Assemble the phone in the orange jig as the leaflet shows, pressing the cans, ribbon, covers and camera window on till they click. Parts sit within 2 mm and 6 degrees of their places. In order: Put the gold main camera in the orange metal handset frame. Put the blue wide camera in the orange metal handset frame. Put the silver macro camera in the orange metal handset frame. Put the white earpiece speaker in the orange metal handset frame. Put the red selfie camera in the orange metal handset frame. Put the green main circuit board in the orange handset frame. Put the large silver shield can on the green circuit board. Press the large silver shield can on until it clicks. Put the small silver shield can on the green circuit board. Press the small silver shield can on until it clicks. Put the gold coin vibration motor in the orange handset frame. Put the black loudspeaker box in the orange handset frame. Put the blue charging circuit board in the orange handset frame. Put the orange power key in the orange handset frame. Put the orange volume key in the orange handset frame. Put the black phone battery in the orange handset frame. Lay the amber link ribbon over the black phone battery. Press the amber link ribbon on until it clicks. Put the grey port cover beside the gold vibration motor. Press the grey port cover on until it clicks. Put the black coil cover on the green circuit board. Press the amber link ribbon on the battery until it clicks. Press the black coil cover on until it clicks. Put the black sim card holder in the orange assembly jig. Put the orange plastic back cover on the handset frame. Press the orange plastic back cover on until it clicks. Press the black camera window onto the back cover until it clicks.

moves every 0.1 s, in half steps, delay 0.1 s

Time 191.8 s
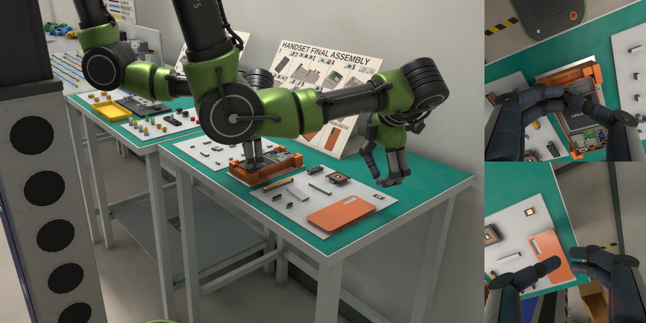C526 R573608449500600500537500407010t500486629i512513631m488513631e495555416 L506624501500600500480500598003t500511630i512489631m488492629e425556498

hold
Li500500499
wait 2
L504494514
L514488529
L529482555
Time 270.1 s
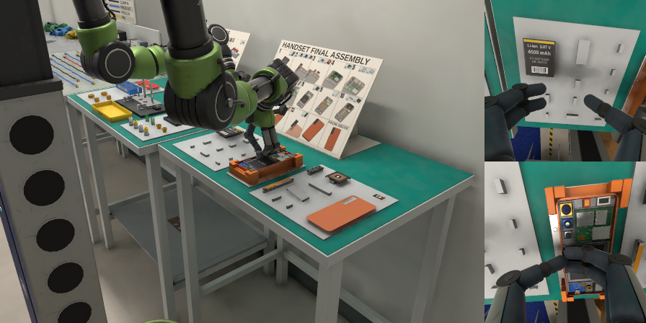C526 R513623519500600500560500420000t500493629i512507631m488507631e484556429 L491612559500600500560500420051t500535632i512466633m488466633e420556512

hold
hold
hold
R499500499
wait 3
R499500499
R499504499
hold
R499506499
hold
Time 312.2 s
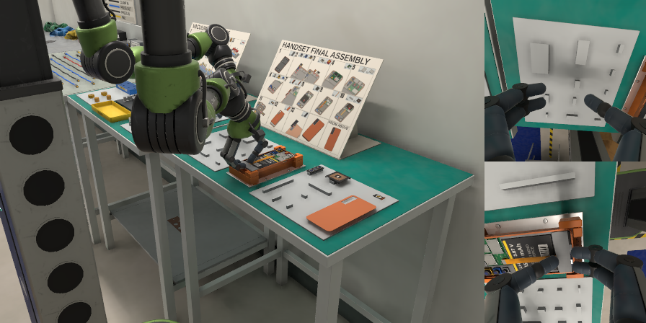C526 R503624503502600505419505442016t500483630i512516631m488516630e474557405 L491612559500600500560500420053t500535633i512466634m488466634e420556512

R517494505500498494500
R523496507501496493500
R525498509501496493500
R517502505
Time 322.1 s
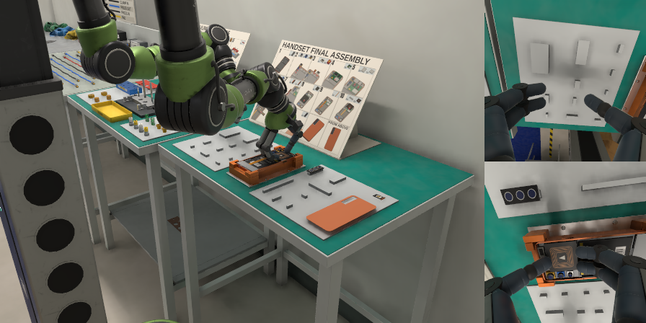C526 R527624516500600502419502441032t500473629i512522630m488522630e480557425 L491612559500600500560500420053t500535633i512466634m488466634e420556512

Rt500498500i500502500m500502500
Rt500497500i500503500m500503500
Rt500499500
hold
Rt500501500m500502501
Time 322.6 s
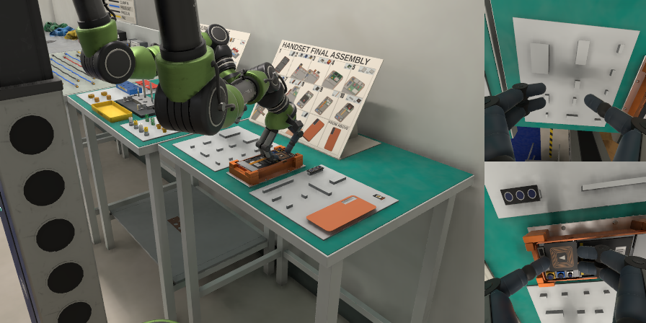C526 R527624516500600502419502441036t500471629i512524631m488524630e480557425 L491612559500600500560500420053t500535633i512466634m488466634e420556512

hold
Rm500502501
hold
hold
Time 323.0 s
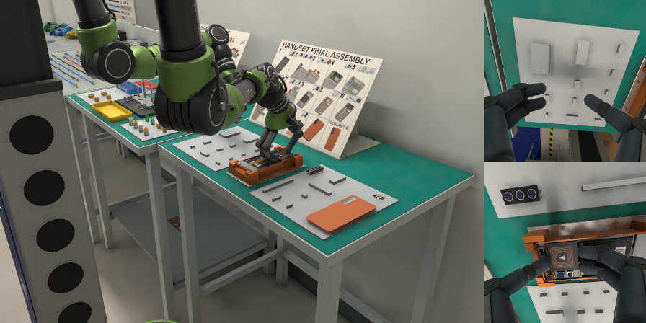C526 R527624516500600502419502441036t500472629i512525631m488525630e480557425 L491612559500600500560500420053t500535633i512466634m488466634e420556512

hold
R499500499m500502500
hold
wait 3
Rm500500501
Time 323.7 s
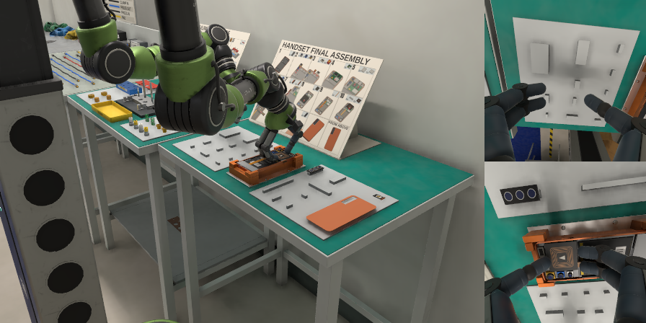C526 R526624516500600502419501441036t500472629i512525631m488526630e480557425 L491612559500600500560500420053t500535633i512466634m488466634e420556512

R501498499
R510496507501498496500
R521492513504498493500t500504501i500498500m500497501
R528490520505498488500t500502500m500498500
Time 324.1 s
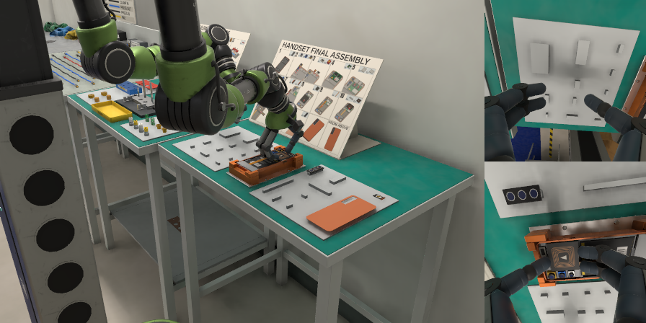C526 R527624517501600503419503441036t500472629i512525631m488526631e480557425 L491612559500600500560500420053t500535633i512466634m488466634e420556512

R528490520505498488500t500505498i500494498m500496498
R524492519t500507496i500488496m500489496
R519496515t500511493i500481492m500483493
R518500513t500510495i500479492m500480493
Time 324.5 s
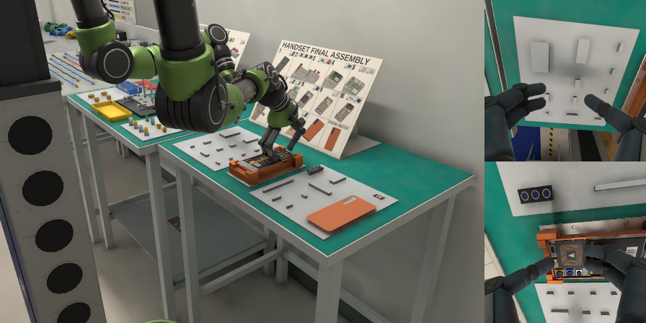C526 R530623518506600504420507440038t500479627i512534633m488534633e481556427 L491612559500600500560500420053t500535633i512466634m488466634e420556512

R516504512i500478492
R518506513t500502500m500480493
R518506513i500479492
R518508513t500498501i500480493m500482494
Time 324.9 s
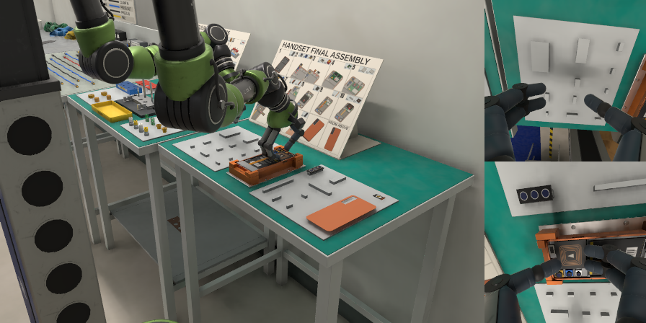C526 R529623518506600504420507440029t500486623i512533632m488533632e481556427 L491612559500600501560500420053t500535633i512466634m488466634e420556512

R519510515t500498501
R521510513t500498501i500481494m500483495
R521510513t500498501i500482495
Rm500483496
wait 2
Ri500481495
Rt500501500m500483496
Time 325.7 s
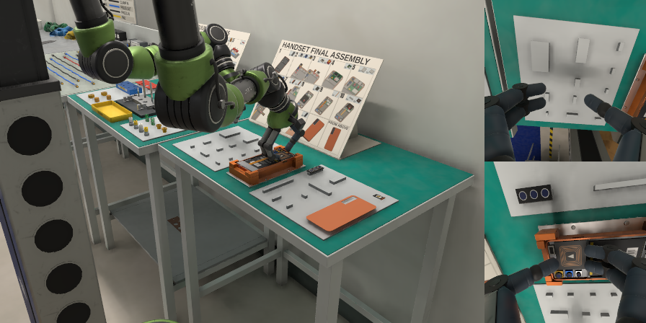C526 R529624518505600503420506440033t500483624i512533631m488533631e481556427 L491612559500600501560500420053t500535633i512466634m488466634e420556512

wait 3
Rt500499500
hold
Ri500483495m500484495
R515508511t500498501i500484496m500485496
R509506505t500493503i500488498m500489498
R503504500t500489504i500493499m500493499
R497502497t500489504i500495499m500495500
R494502495i500494499m500494499
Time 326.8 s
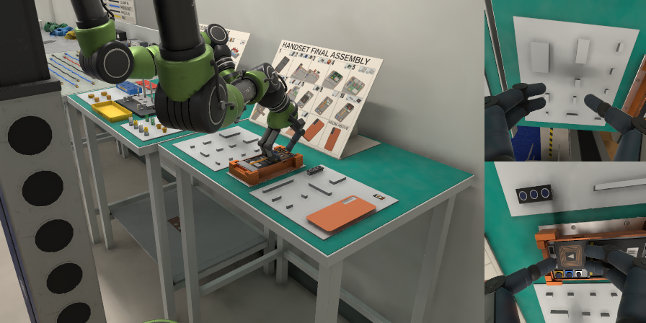C526 R529624518506600504420507440036t500480626i512533631m488533631e481556427 L491612559500600500560500420053t500535633i512466634m488466634e420556512

R491500492t500497501i500493499m500493499
R490498491i500493499
R490498491i500494499m500494500
R491494492i500495499m500495500
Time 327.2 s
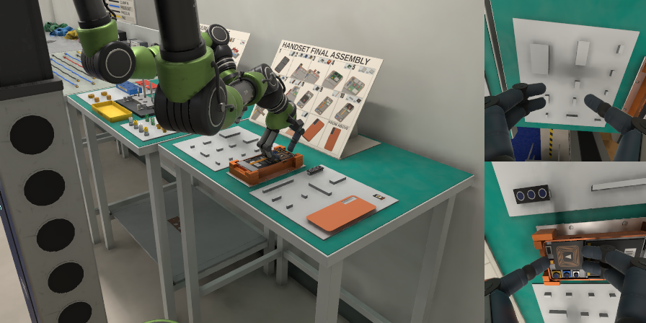C526 R528624517506600505420508440041t500471629i512529631m488529630e480557424 L492612559500600500560500420053t500535633i512466634m488466634e420556512

R494490495m500498500
R497484497i500501500m500502500
R497478497i500503500
R499480499
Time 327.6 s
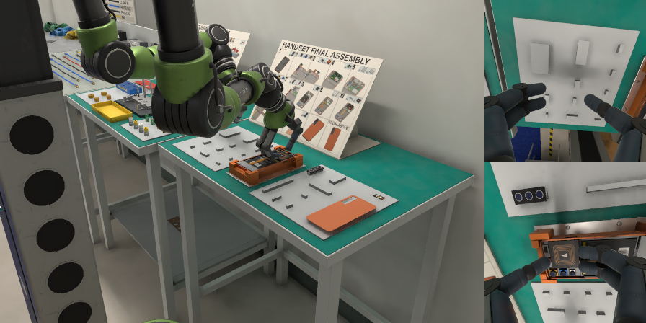C526 R527622517507600505420508440037t500471629i512525630m488525630e479557423 L491612559500600500560500420053t500535633i512466634m488466634e420556512

hold
hold
hold
R509504505t500501500i500499500m500499500
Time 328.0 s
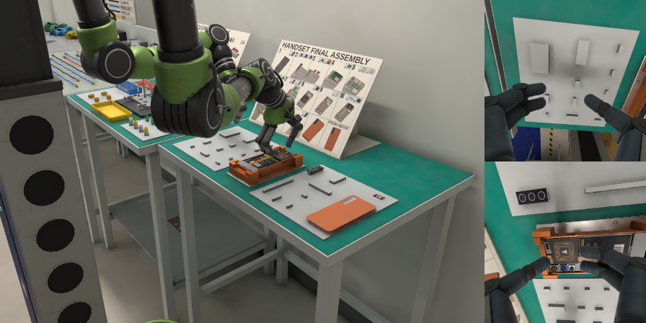C526 R527620517507600505420508440039t500471629i512528630m488528630e479557423 L491612559500600500560500420053t500535633i512466634m488466634e420556512

R519510512t500505500i500496500m500495500
R528514517
R528514517t500502499i500499500m500499499
R521512513t500505498i500496499m500496499
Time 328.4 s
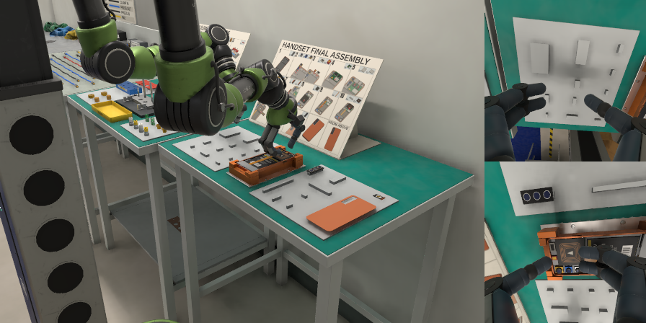C526 R529621518507600505420508440035t500474629i512526630m488525630e480557425 L491612559500600500560500420053t500535633i512466634m488466634e420556512

R509510505t500501500i500499500m500499500
R501506501t500504499i500497500m500497500
R499504499t500499502i500500501m500501501
hold
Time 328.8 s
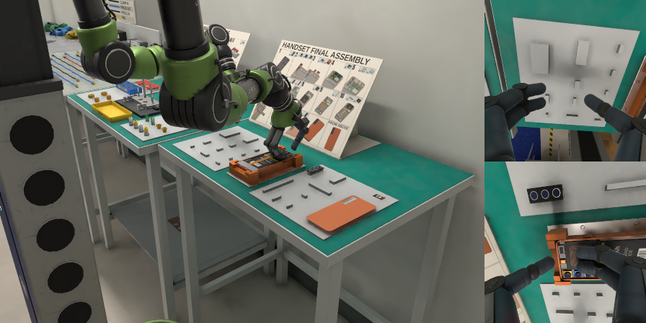C526 R532624520507600505420508440028t500477628i512523630m488522630e481556428 L491612559500600500560500420053t500535633i512466634m488466634e420556512

R497500497
Rt500499500
hold
R497502497i500501501
hold
R497504497m500502501
R497506497
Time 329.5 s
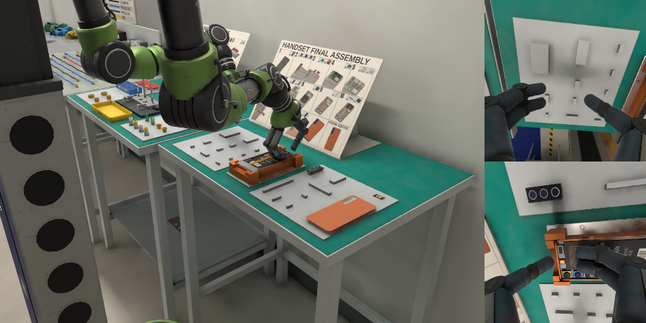C526 R532624520507600505420508440029t500476629i512522630m488522630e481556428 L491612559500600500560500420053t500535633i512466634m488466634e420556512

R499508499
R500508497
Ri500502502m500502502
hold
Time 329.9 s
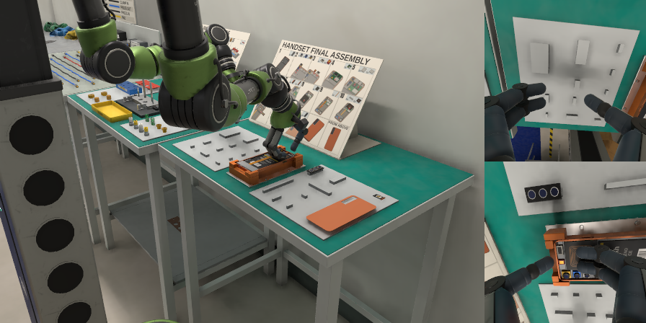C526 R532624520507600505420508440029t500476629i512523630m488523630e481556428 L491612559500600500560500420053t500535633i512466634m488466634e420556512

hold
R500508497m500502502
R500510497501500499500
R500512497
hold
R500514497m500502503
Ri500501503
hold
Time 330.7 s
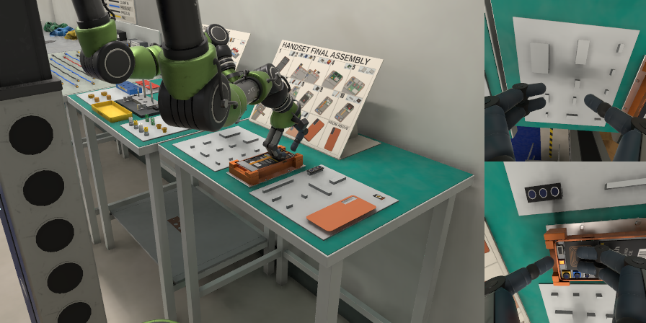C526 R532624520507600505420508440030t500476629i512523630m488523630e482556428 L491612559500600500560500420053t500535633i512466634m488466634e420556512

hold
R500504497
R498496496i500502503
R498486493
R501478487
R503472473i500501501
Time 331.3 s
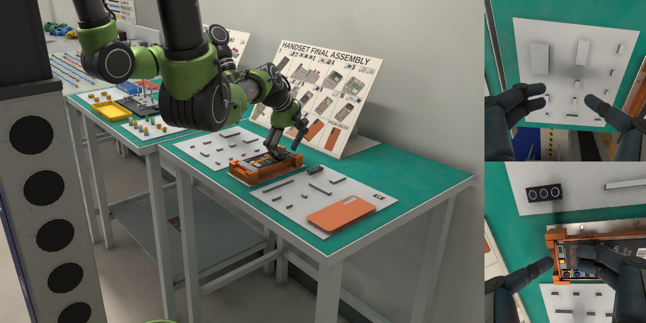C526 R532624520506600505420508440030t500476629i512523631m488523631e481556428 L491612559500600500560500420053t500535633i512466634m488466634e420556512

R505472461i500499498m500499498
R504480466
hold
hold
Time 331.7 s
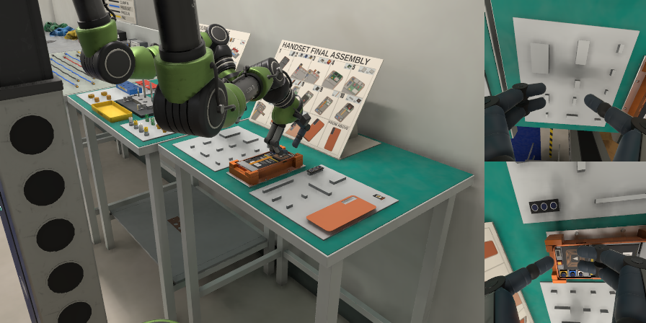C526 R533619515507600505420509440030t500476629i512524631m488524631e480557423 L491612559500600500560500420053t500535633i512466634m488466634e420556512

hold
hold
hold
R500490494500506500500
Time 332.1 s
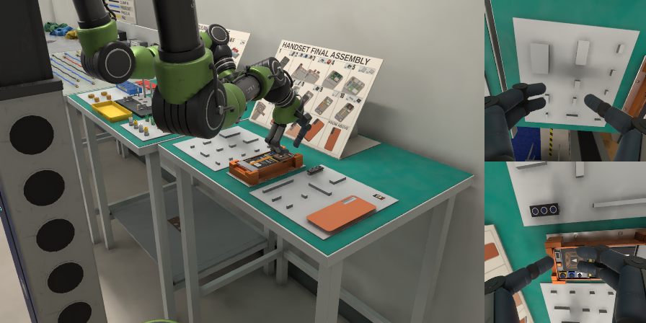C526 R533619514507600505420509440030t500476629i512523631m488523631e479557422 L491612559500600500560500420053t500535633i512466634m488466634e420556512

R502480489500514500500
R506462481500528500500
R510450474500540500500
R514446469500550500500
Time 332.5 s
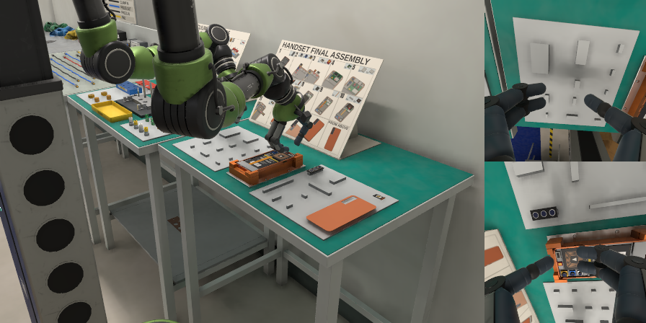C526 R533616513507600505416509446030t500476629i512523631m488523631e479557422 L491612559500600500560500420053t500535633i512466634m488466634e420556512

R514452467499556501500
R517464466499558501500
R517472466499558501500
R517478467500558500500
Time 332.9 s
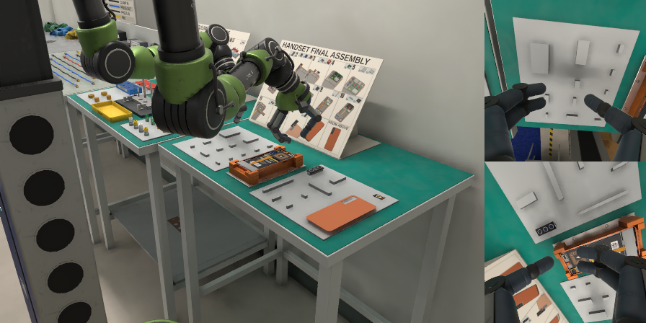C526 R535609509508600503405508470030t500476629i512523631m488523631e480557423 L491612559500600500560500420053t500535633i512466634m488466634e420556512

R517478467500558500500
R515480465497558500500
R515480465499558501500
R517480467499558501500
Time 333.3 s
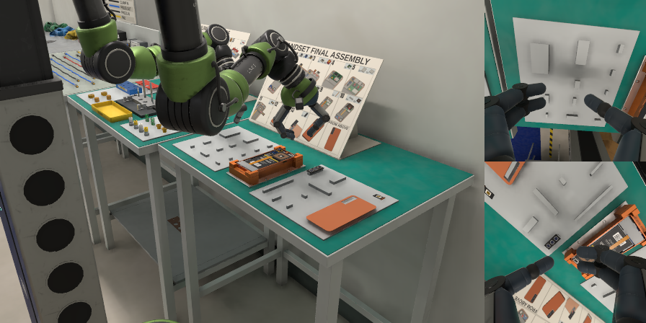C526 R539604502508600500401508508030t500476629i512523631m488523631e481557425 L491612559500600500560500420053t500535633i512466634m488466634e420556512

R517480467500558500500
R518480465499558501500
R517480467499558501500
R517480466499558501500
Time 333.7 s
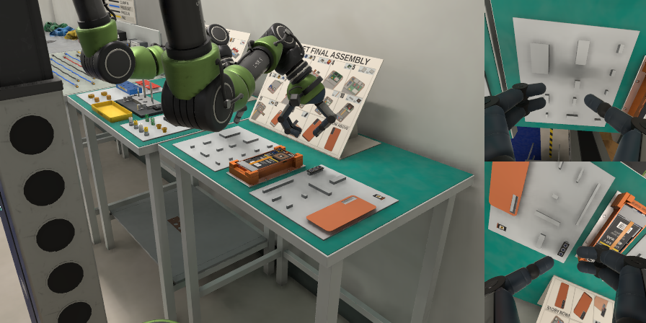C526 R542601497506600498409507540030t500476629i512523631m488523631e483556428 L491612559500600500560500420053t500535633i512466634m488466634e420556512

R515480465500556500500
R515478465503554497500
R515480462505548494500
R515480462512542489500
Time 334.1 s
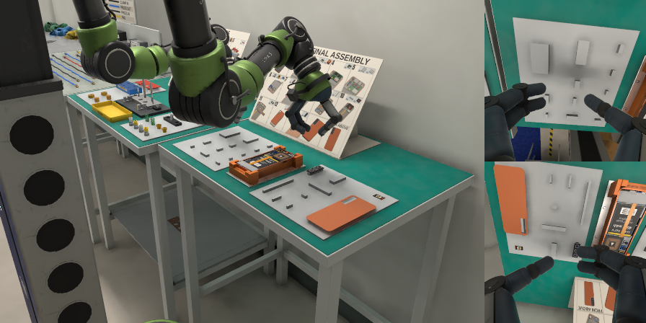C526 R544598491505600496427506568030t500476629i512523631m488523631e486555431 L491612559500600500560500420053t500535633i512466634m488466634e420556512

R515480462518536486500
R515480462522532482500
R514480464524532482500
R512480462524532482500
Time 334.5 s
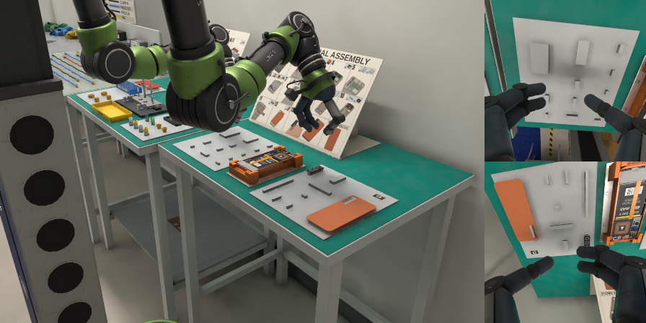C526 R547595485513599504445504583030t500476629i512523631m488523631e484556427 L491612559500600500560500420053t500535633i512466634m488466634e420556512

R514480464525534484500 Lt500496497i500504497m500504497
R514480464526536486500 L504496496500508500500t500488497i500512497m500512497
R515482462529538486500 L509492490500516500500
R514482464530538487500 L520486478500532500500t500490499i500509499m500509499
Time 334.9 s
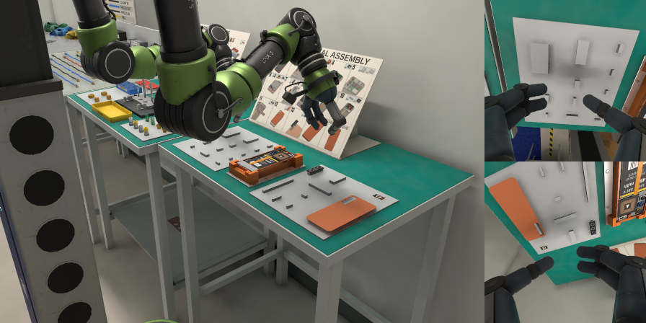C526 R550591480524596514462495593030t500476629i512523631m488523631e481557420 L491612559500600500559500419044t500531631i512470632m488470632e420556512

R515482462533540487500 L528480469500548500500t500488499i500513499m500512499
R514482464535544488500 L536474463501558499500t500496498i500503499m500503499
R514482464538546491500 L539472460501562496500t500498500i500503500m500503500
R514480464539550492500 L540472458507556490500t500499500i500501500m500501500
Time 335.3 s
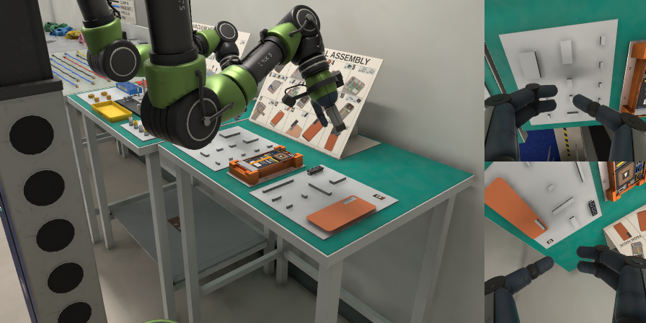C526 R553588474536590525484479597030t500476629i512523631m488523631e476558414 L496609555500600501538501408019t500518629i512482631m488482630e424556514

R512480463542552495500 L539474457513550482500t500493497i500506498m500505498
R514480464545558497500 L536474457519546476500t500497500i500503500m500503500
R514480464547562502500 L534472456521546473500t500498499i500502499m500502499
R512482465551566506500 L536472457521548473500t500494497i500505498m500505498
